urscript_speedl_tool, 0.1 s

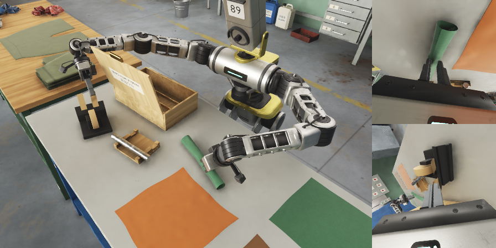R -402 658 960, 32 70 -63, -31 71 63, 1. L 85 739 627, -23 87 45, -89 0 -46, 16. Base. Camera 780, 0 66 76, 100 0 0

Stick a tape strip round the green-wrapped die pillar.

speedl(in_tool([-0.001, -0.022, 0.009, 0.07, 0.01, -0.01]), a=5) # right
rq_move(254) # right
speedl(in_tool([0.000, 0.000, 0.000, 0.00, 0.00, 0.00]), a=5) # left
rq_move(219) # left
set_base([0.000, 0.000, 0.00])
